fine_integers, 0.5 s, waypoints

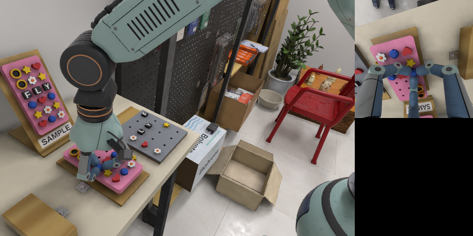R 403 387 35, -1 0 -100, 46 89 0, 12, tips 0 -15 131, 12 7 132, -12 6 132. Base. Camera 71 549 464, 52 -60 -60, -67 -73 15
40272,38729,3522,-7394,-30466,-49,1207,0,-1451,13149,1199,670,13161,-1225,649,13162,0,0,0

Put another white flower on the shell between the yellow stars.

40605,37861,5153,-7662,-30397,-42,2225,0,-1881,13153,1692,1028,13265,-1634,856,13169,11,10,-1
